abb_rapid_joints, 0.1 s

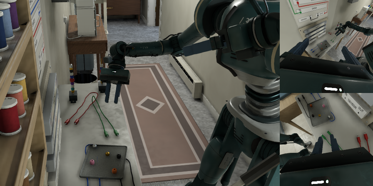R joints 4 52 -8 106 -96 68 -49, 439 -275 125, 31 59 -74, 89 -46 0, 25. L joints 23 64 26 132 -64 79 -11, 338 227 486, 46 -77 -43, -88 -48 -9, 110. Torso joints 467. Base. Camera 701 879 719, -28 -86 -43, -95 30 2
T_ROB_R: MoveAbsJ [4.4,52.2,-8.1,105.6,-96.2,68.2,-49.3], vmax, fine, tool0;
T_ROB_R: g_MoveTo 24.9;
T_ROB_L: MoveAbsJ [22.8,64.1,26.3,132.5,-64.2,78.9,-10.7], vmax, fine, tool0;
T_ROB_L: g_MoveTo 110.0;
Set_torso [467.4];
Set_base [0.0,0.0,0.0];

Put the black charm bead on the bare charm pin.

T_ROB_R: MoveAbsJ [13.4,47.3,-16.9,101.4,-97.0,72.6,-54.9], vmax, fine, tool0;
T_ROB_L: MoveAbsJ [22.7,64.0,26.3,132.5,-64.2,78.9,-10.8], vmax, fine, tool0;
Set_base [-0.1,0.2,0.0];
